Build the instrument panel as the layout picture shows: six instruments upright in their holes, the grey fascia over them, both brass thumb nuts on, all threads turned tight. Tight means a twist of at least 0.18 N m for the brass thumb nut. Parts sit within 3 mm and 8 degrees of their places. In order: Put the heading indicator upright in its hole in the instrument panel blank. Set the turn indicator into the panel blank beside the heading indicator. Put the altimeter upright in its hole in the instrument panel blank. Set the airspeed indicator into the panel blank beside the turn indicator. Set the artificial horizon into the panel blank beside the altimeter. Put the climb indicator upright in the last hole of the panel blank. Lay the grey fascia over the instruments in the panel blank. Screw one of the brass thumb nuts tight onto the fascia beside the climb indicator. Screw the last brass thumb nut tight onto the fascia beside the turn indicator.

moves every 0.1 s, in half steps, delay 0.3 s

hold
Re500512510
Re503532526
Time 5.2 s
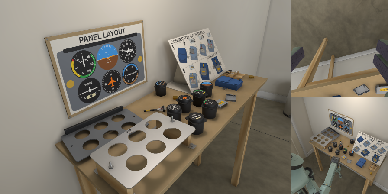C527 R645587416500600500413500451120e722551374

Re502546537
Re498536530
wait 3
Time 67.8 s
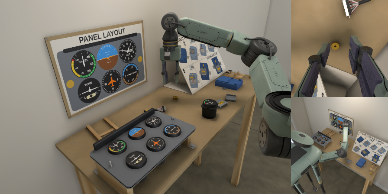C527 R524586461500600499404500526037e605556436

R501562503502498501500e518500495
R500530500e510492495
hold
hold
R500500500
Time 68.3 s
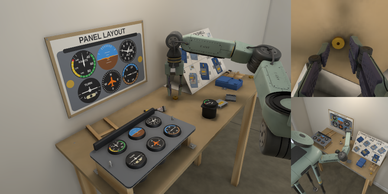C527 R527604466500600500403500523037e610562436

R501508498
R501524498
R503532499
R503520499
R501506498
hold
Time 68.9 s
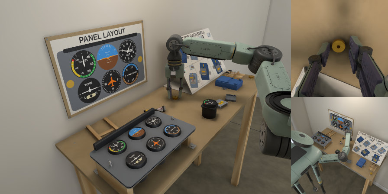C527 R527608465500600500403500523037e611563436

R500500500
R500500500500500500480
hold
hold
hold
hold
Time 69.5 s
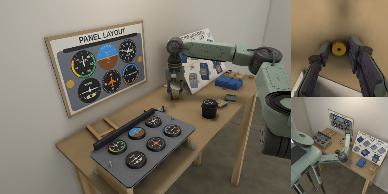C527 R527609465500600500403500523037e611564437

hold
hold
hold
R500486500500500500490
R500454500
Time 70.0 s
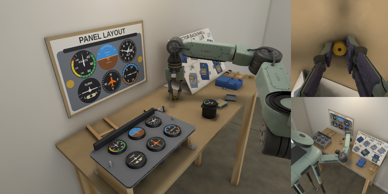C527 R527609465500600500403500523024e612564437

R499416494500496500500
R496388481500484500500
R491384454501464498500
R481408417501436498500
R476446388498414499500
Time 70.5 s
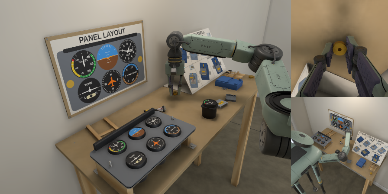C527 R527600465499600500402499522024e610560436

R474476372498400499500
R470494363498392499500e476508508
R472502364498392499500e473490502
R470502363498392499500e461494506
R472502361498392499500e439508514
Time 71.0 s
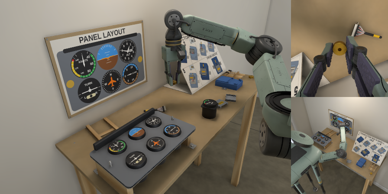C527 R522580442500600501408500461024e606553434

R471504366496394500500e424518516
R475504382497406498500e422516512
R479508402498422499500e426514508
R487524435497450501500
R495532466497474501500
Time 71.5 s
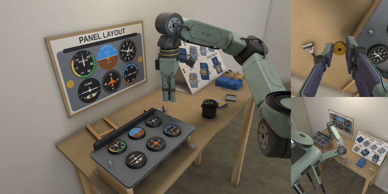C527 R515580407500600501480501402024e593553436

R499522487
hold
R500500500500500500500
hold
R503500502500496500500
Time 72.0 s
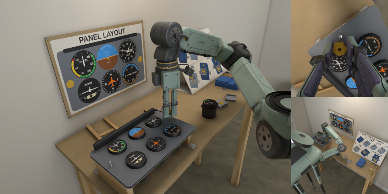C527 R512585391500600500521500402024e582557438

R511502502500488500500
R517504503500482500500
R517508503500482500500
R511510502500488500500
R504512500
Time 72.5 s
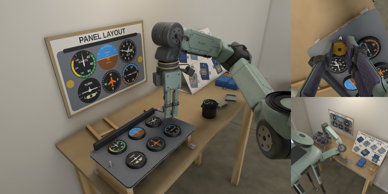C527 R514585392500600500529500404024e583559439

R502510501
R500506500
hold
hold
R500508500
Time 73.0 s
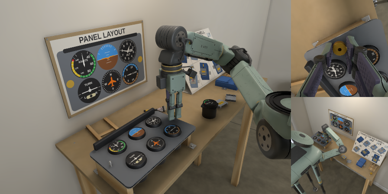C527 R515588392500600500534500406024e583562440

R500516500500508500500
R500512500500548500500e521476492
R500504500500594500500e541444481
R500504500500618500500
R500504500500622500500
R500504500500624500500e528452475
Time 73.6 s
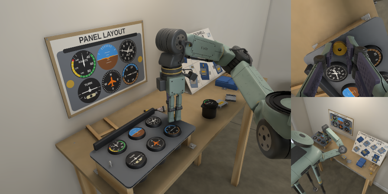C527 R515589392500600500511500401024e588557438

R500504500500624500500e512480489
R500504500500624500500e501498498
R500502500500622500500e499502502
R500502500500624500500e498500499
R499502497500624500500e498498499
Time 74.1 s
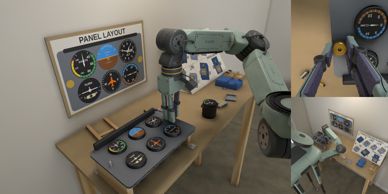C527 R515590392500600500422500437024e594548433

R498502499500622500500e499498497
R498502499500624500500e498498499
R498502499500622500500e497500501
R498502499500624500500e497500501
R498502499500624500500e497502501
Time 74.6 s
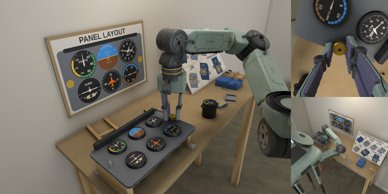C527 R515590392500600500410500543024e594547433

R498502499500624500500e497502501
R498502499500622500500e497500501
R498502499500620500500e498498499
R497502501500622500500e499496497
R497502501500624500500e501498498
